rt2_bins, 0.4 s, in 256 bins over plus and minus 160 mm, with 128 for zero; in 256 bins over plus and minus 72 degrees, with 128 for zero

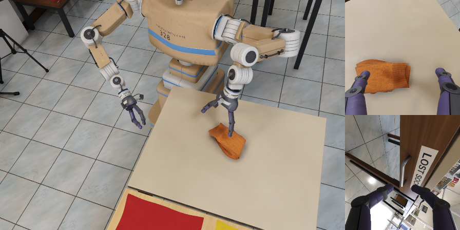R 530 46 714, 41 81 -42, -11 50 86, 35, tips 0 -26 146, 0 25 147. L 451 399 878, 35 -18 -92, -30 -95 7, 126, tips 0 75 146, 0 -74 147. Base. Camera 1071 687 1894, -45 -37 -81, -53 85 -9

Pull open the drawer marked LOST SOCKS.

0 139 150 117 128 128 128 184 128 128 128 128 128 128 129 176 128 133 126 131 0 128 128 128 128 128 128 128 128 128
